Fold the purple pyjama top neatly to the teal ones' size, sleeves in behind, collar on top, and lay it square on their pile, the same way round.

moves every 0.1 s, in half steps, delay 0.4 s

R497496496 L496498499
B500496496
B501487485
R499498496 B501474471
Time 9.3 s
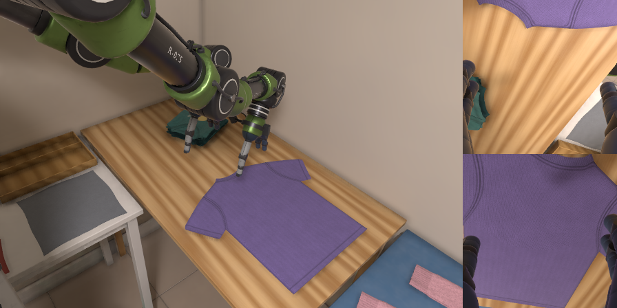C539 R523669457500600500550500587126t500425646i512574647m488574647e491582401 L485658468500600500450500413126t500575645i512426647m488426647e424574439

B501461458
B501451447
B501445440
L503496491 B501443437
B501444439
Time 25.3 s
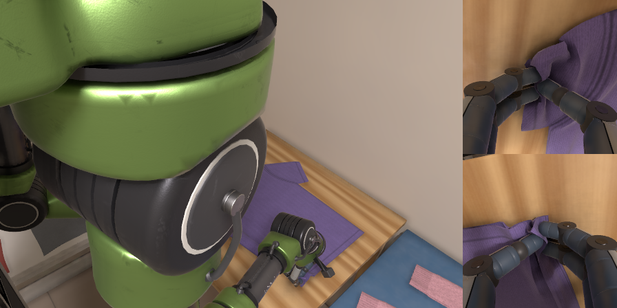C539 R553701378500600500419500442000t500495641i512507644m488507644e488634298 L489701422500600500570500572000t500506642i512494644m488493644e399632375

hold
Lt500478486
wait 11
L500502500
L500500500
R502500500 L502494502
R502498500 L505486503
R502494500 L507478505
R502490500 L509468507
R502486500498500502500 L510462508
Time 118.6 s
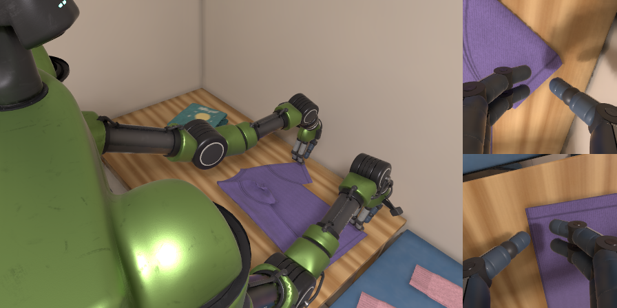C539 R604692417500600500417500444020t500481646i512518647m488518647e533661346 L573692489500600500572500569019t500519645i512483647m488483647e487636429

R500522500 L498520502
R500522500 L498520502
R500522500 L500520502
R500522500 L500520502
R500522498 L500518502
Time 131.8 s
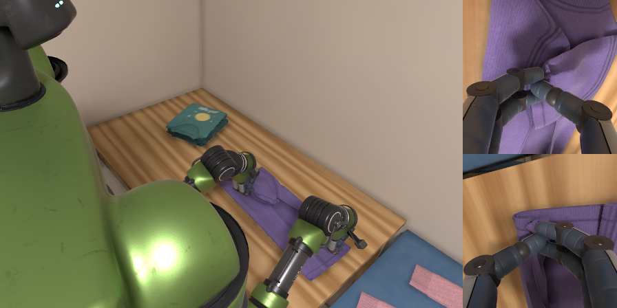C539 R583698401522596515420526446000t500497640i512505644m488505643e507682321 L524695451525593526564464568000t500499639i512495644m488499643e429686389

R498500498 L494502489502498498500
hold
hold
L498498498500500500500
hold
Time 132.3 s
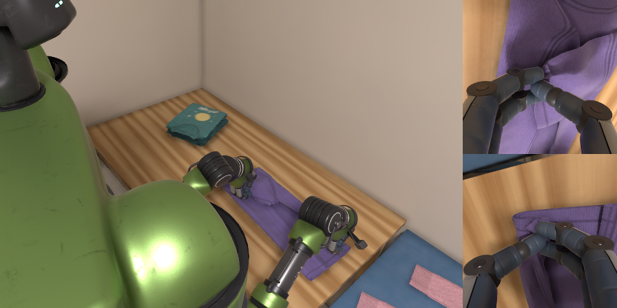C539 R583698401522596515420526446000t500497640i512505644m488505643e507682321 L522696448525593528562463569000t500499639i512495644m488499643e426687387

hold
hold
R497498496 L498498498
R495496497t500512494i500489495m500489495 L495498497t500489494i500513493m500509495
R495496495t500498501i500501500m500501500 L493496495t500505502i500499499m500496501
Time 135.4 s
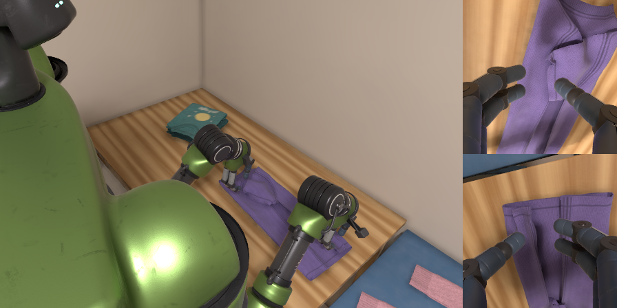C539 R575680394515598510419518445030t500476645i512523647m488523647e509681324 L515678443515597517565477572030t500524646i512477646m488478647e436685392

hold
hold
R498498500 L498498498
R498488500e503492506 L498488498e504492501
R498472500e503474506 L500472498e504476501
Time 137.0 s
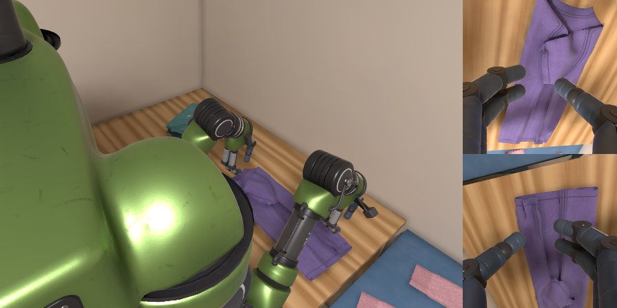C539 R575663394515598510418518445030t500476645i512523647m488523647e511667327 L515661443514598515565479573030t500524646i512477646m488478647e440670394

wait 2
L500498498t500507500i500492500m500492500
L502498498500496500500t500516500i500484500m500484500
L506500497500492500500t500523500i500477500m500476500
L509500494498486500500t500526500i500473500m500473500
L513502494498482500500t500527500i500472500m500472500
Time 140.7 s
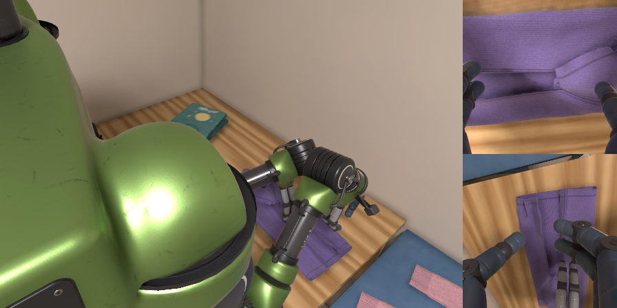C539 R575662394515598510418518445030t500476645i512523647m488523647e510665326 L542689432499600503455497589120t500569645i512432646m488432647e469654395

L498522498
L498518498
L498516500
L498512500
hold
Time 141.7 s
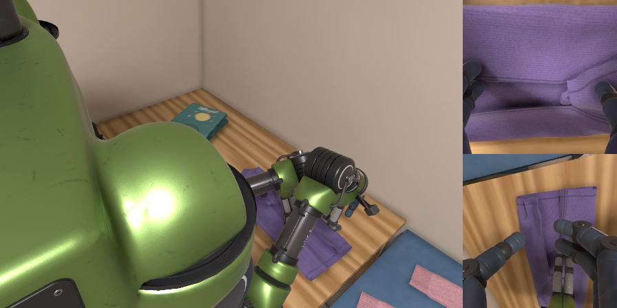C539 R575662394515598510418518445030t500476645i512523647m488523647e510665326 L544698432498600502451497587120t500569645i512432646m488432647e470654395

L498506498
L498508500
L498508500
L498508500
L498508500
L498508498
L498506498500498500500
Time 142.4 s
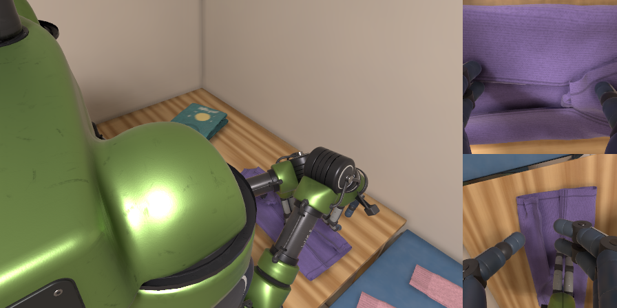C539 R575662394515598510418518445030t500476645i512523647m488523647e510665326 L544699432498600502451497587120t500569645i512432646m488432647e470654395

hold
hold
Li500501500
L496504501502502500500
L496504501502504500500
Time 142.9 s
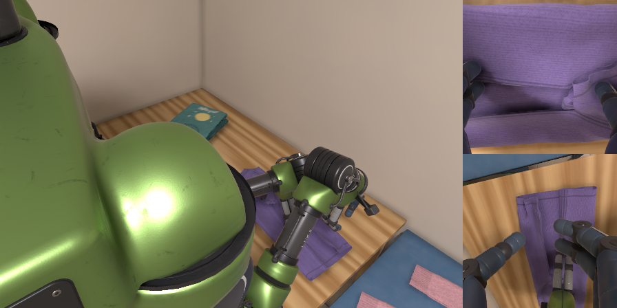C539 R575662393515598510418518445030t500476645i512523647m488523647e510664326 L544700432499600502451497587120t500569645i512431646m488432647e470654395

L494504499502510500500i500501501
L491504497500516500500
L487504498500522502500
L485504496500528502500i500503501
L485504496502530502500
L483506497502534500500t500499501
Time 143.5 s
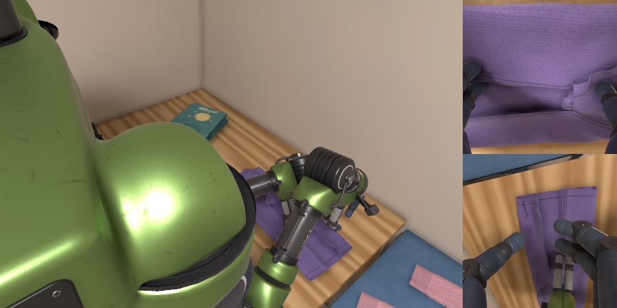C539 R575662393515598510418518445030t500476645i512523647m488523647e510664326 L544700432499600502452498588121t500569645i512431646m488432646e469655395

L483506497502534500500i500504501
L481506497500534500500i500504502
L481504497500532500500
L481504497500532500500i500504502
L483506497502528500500
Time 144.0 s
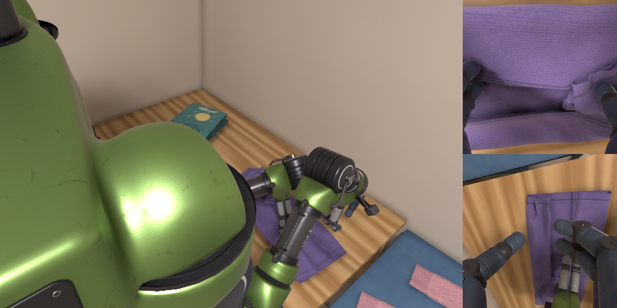C539 R575662393515598510418518445030t500476645i512523647m488523647e510664326 L542700432499600502466498594121t500569645i512431646m488432646e465657394

L487506498502522500500i500504501
L489506498502516502500t500499500
hold
Li500504501
hold
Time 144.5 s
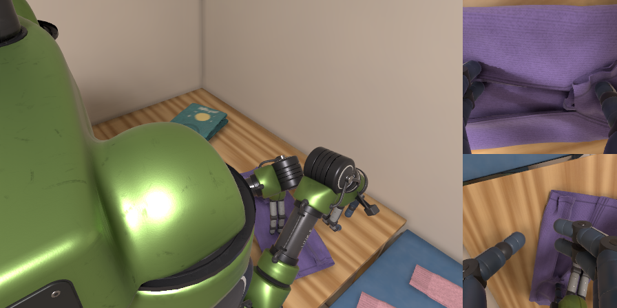C539 R575662393515598510418518445030t500476645i512523647m488523647e510664326 L539700431500600502486498599121t500569646i512431647m488432646e459661393

hold
hold
hold
hold
Li500504501
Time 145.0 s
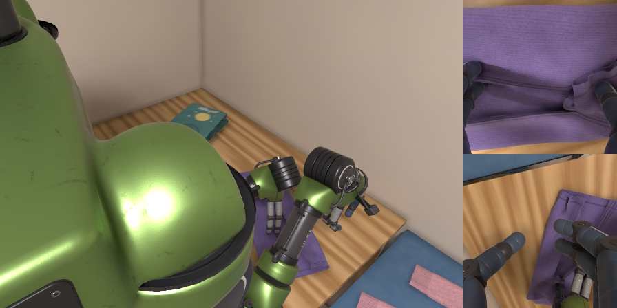C539 R575662393515598510418518445030t500476645i512523647m488523647e510664326 L538700431499600502492498600120t500569646i512432647m488432646e457662392

L494504499502504500500
L494504499502510500500
L491506497502514500500
L489506498500520500500i500504501
L487504496500524500500
L485504496500528500500
L485504495502530500500t500499500
L483506495502532500500
L481506493502534500500
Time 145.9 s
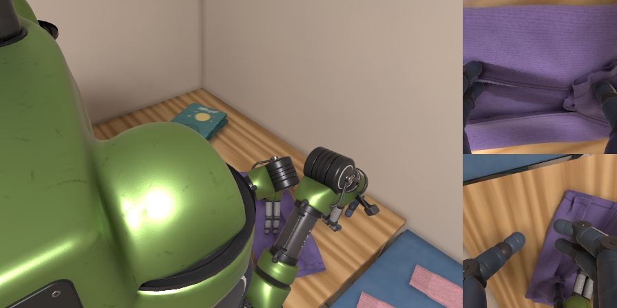C539 R575662393515598510418518445030t500476645i512523647m488523647e510664326 L537700431500600502499498600120t500569646i512433646m488432646e456662392

L479506494502536500500i500502501
L477506494502536500500
L477506494502534500500
L477506494502534500500i500502501
L476506492502534500500
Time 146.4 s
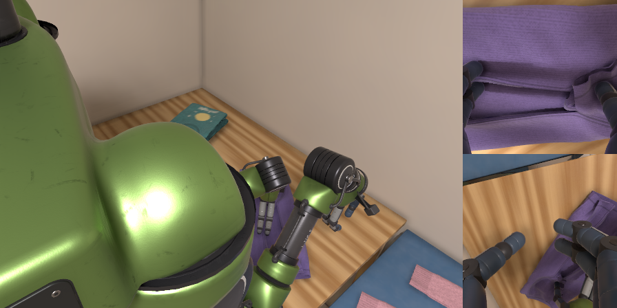C539 R575662393515598510418518445030t500476645i512523647m488523647e510664326 L535700430500600502518498598120t500569645i512433647m488432646e451665391

L474506492502536500500
L474506492502536500500
L472506493502534500500
L472506493502534500500i500502501
L470506491502534500500t500498501
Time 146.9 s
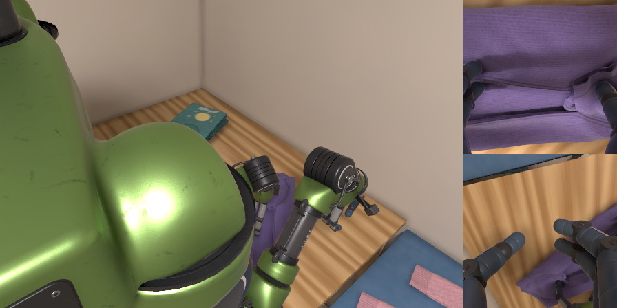C539 R575662393515598510418518445030t500476645i512523647m488523647e510664326 L531700429501600502539498592120t500569645i512433647m488432646e444667390

L470506491502534500500
L470506491500534500500i500501501
L468506491500534498500
L468506489500536498500
L466506490502536498500
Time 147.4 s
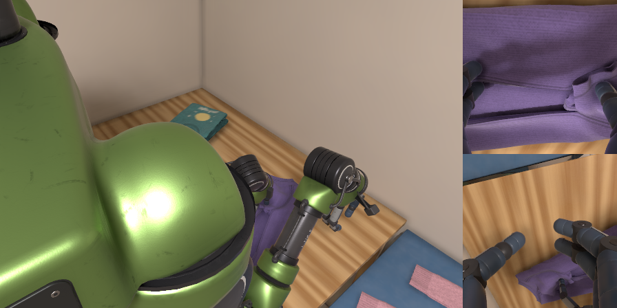C539 R575662393515598510418518445030t500476645i512523647m488523647e510664326 L527700427501600502558498581120t500569645i512433647m488432646e438669389

L468506489502534500500
L468506489502532500500
L470506491502528500500
L472506491500524498500
L477506494500520498500
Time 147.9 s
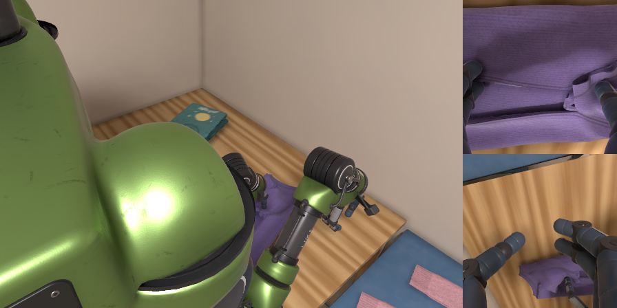C539 R575662393515598510418518445030t500476645i512523647m488523647e510664326 L522700426502600501574498567120t500569646i512432647m488432646e430670387

L483506495500514498500
L487506496500510498500
hold
hold
hold
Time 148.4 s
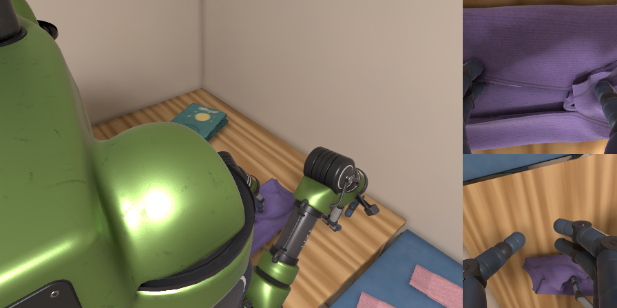C539 R575662393515598510418518445030t500476645i512523647m488523647e510664326 L517700424502600501584498554120t500569646i512432647m488432646e425671385

L496506499502502500500i500501500
Li500501500
Li500499500
hold
hold
Lt500499500
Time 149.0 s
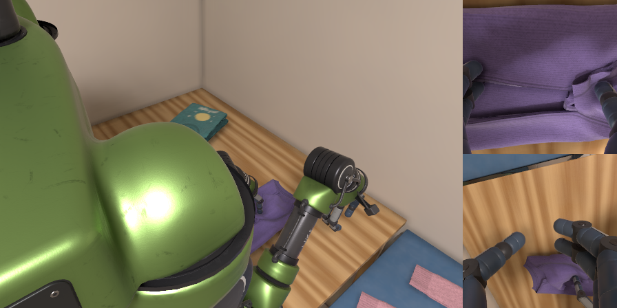C539 R575662394515598510418518445030t500476645i512523647m488523647e510664326 L517700424502600501586498551120t500569646i512433647m488432646e424671385

hold
L498506500i500501500
L500506502
L503506504
L505506505
L505506507
L505504507
hold
L503504504t500501500i500504501
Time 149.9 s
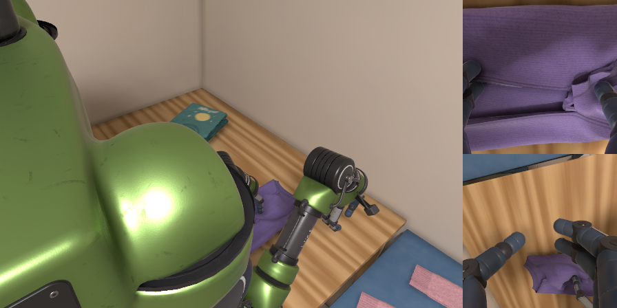C539 R575662393515598510418518445030t500476645i512523647m488523647e510664326 L517700424502600501586498551120t500569645i512431646m488432646e424671385

Li500504502
Li500505502m500501501
hold
Lt500501500i500506502
Rt500502500i500497500m500497500
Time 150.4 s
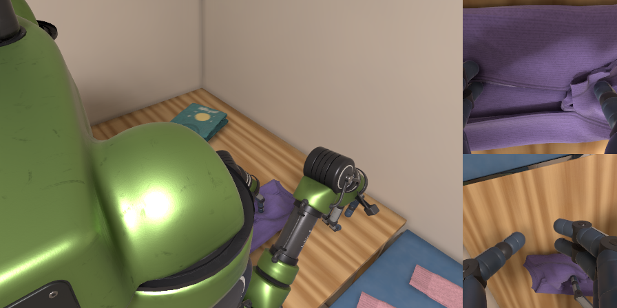C539 R575662394515598510418518445030t500476645i512523647m488523647e510664326 L518700425502600502586498551121t500568646i512430646m488431646e425671386

Rt500504500i500495500m500495500 Li500506502m500502500
R498500500t500504500 L498500500t500501500i500507502
R498500502498500502500t500502500i500498500m500498500 L498494500500500498500
R501502504t500510497i500492497m500492497 L498486500500498498500t500498500i500507501m500503500
R501502508498498502500t500502499i500498499m500498499 L498476500t500489500i500511500m500510500
R502504510t500500501i500501500m500501500 L498466500498498498500t500489500i500511500m500512500
R500504512500496502500 L500458500498496498500t500489500i500510500m500511500
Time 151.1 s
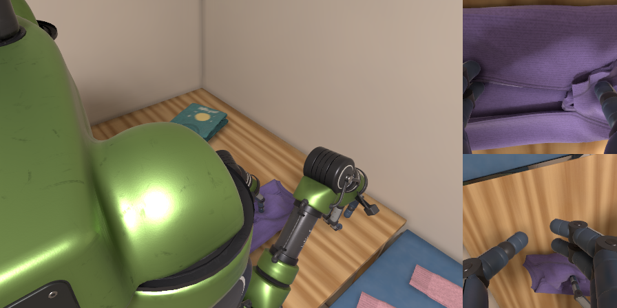C539 R575662394515598510418518445022t500479645i512519647m488519647e510664326 L518700425502600502586498551120t500569646i512431647m488433647e425671386

R500506512499496504500 L500454500t500489500i500511500m500511500
R500506514499496504500 L502454502498496498500t500489500i500511500m500512500
R501508516499496504500 L505454503t500489500i500510500m500512500
R501508516499496504500 L509456507498496500500t500489500i500511500m500512500
R501508516499496504500 L514458508498496500500t500489500i500511500m500512500
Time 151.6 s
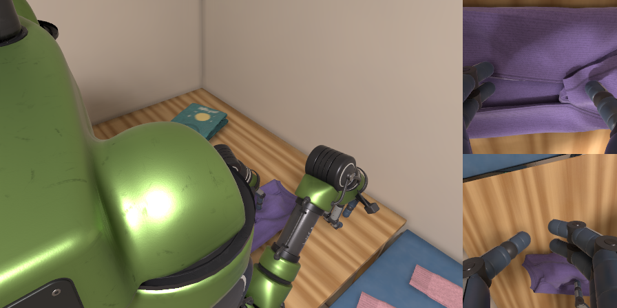C539 R575663395513599509419516444019t500481645i512517646m488518646e511664327 L518695425503600500585498552095t500557646i512445647m488445647e426671386

R503508516499496506500 L518462511496496501500t500489500i500511500m500505500
R503508516499494506500 L520464513496496499500t500495500i500505500m500505500
R503508516 L523466514t500499500i500501500m500501500
R501508516499494504500 L525466516498496498500t500489497i500508498m500510498
R501508516 L529468515t500498500i500502500m500502500
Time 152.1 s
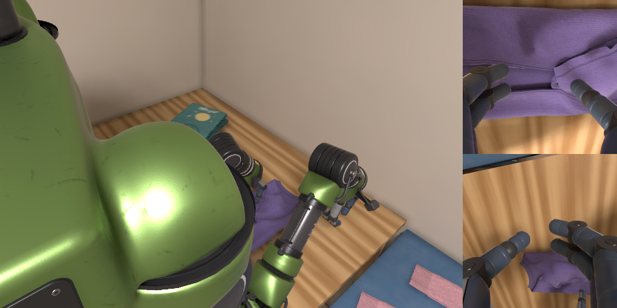C539 R576664398510599508420513442020t500481646i512518646m488518646e513663329 L520687426503600499584498554061t500540646i512462647m488463647e431670388

R501506516499496504500 L531470517498496498500t500491498i500507499m500507499
R501508516501496504500 L536472518498496500500t500503501i500498501m500498501
R501508516499496506500 L536474522498496498500i500498500
R501508516499496504500 L539474524498496498500
R501508516499496504500 L539476524498496498500
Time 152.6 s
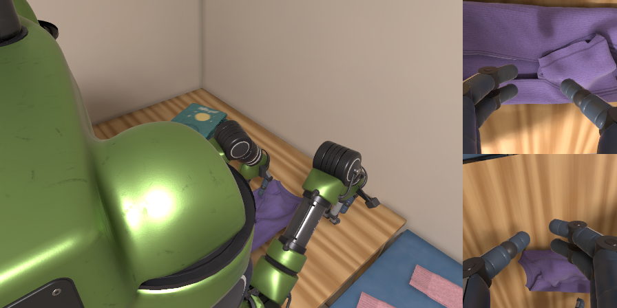C539 R576666402506599508421510439020t500481646i512518646m488518646e514662331 L524681429504600497583499556046t500531645i512469646m488469646e438669391

R501506516499496504500 L539476524498496498500
R500506514501496504500 L538478522498496498500
R502504512501496504500 L534480521
R501504508 L529484517
R501502506500498502500 L522486512500498500500
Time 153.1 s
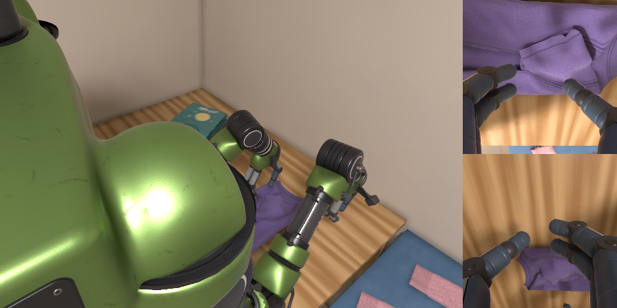C539 R577668405503600507423507437020t500481646i512518646m488518646e516660333 L532676433504600496581499558049t500533646i512467647m488468647e447666395

L516492507
L509494505
R498500500
hold
hold
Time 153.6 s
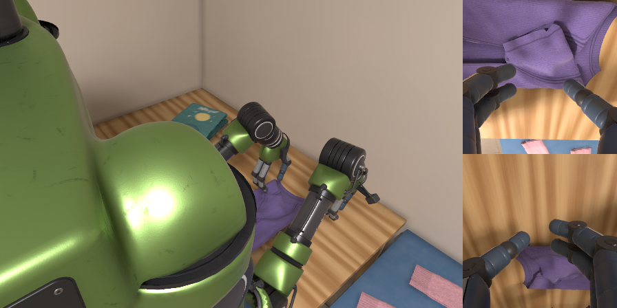C539 R577669407501600507424505435020t500481646i512518646m488518646e517659334 L538673437504600495580500560049t500534646i512467647m488468647e453663399

hold
R498498498
B498502500
B490509500
B479520500
B468531500
B463537501
